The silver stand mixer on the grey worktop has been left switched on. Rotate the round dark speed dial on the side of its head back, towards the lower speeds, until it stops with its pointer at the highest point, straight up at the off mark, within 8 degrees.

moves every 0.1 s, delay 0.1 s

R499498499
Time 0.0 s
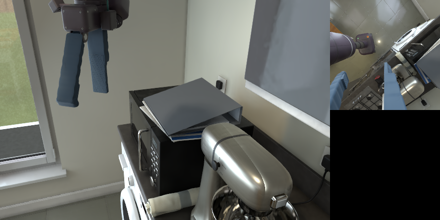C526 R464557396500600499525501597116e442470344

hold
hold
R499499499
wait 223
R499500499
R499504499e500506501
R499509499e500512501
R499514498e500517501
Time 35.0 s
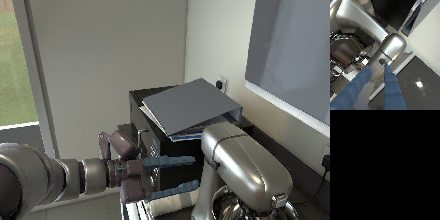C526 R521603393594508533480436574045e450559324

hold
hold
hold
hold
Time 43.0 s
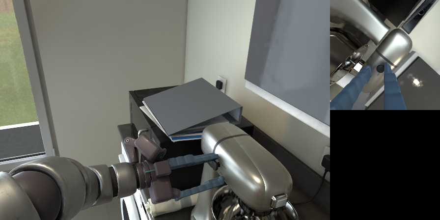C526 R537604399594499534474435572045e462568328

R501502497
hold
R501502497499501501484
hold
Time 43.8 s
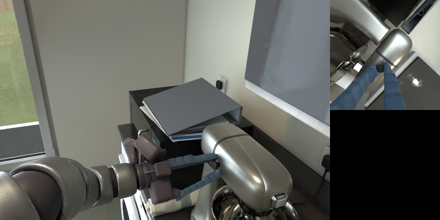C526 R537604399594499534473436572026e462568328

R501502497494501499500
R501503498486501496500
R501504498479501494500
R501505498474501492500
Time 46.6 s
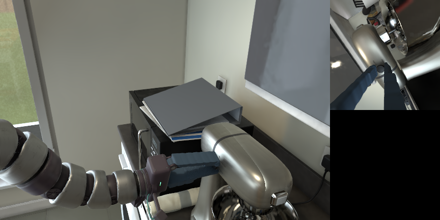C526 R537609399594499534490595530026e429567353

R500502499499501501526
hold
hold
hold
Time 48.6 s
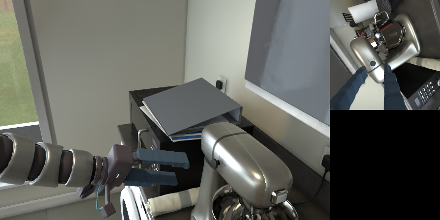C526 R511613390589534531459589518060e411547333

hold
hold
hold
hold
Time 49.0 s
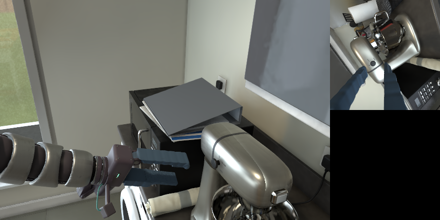C526 R511613390589534531459589518060e411547333

hold
hold
hold
hold
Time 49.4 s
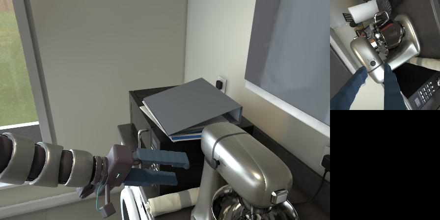C526 R511613390589534531459589518060e411547333

done
